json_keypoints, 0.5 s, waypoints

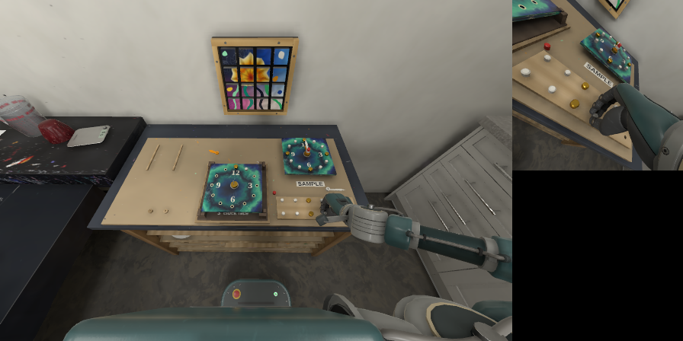R 368 -259 837, 0 0 -100, 100 0 0, 3, tips 16 37 124, 24 54 125, 6 56 126, -9 41 57, -21 41 52. Base. Head 0 54. Camera 125 -5 1441, 59 0 -81, 0 -100 0
{"arm": {"points": [367.9, -259.3, 956.7, 356.5, -259.2, 836.7, 379.6, -259.2, 836.8], "thumb": [16.1, 36.8, 124.2], "index": [24.0, 53.7, 125.3], "middle": [5.6, 56.2, 125.5], "ring": [-9.5, 41.0, 57.2], "little": [-21.4, 40.6, 52.1]}, "base": [0.0, 0.0, 0.000], "head": [0.002, 0.942]}

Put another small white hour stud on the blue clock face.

{"arm": {"points": [369.6, -254.1, 973.9, 359.8, -254.1, 853.9, 379.8, -254.1, 853.9], "thumb": [14.0, 46.7, 120.3], "index": [22.9, 49.5, 123.9], "middle": [5.6, 49.2, 121.5], "ring": [-10.2, 42.7, 55.7], "little": [-21.1, 40.6, 52.1]}, "base": [0.0, 0.1, 0.000], "head": [0.001, 0.941]}
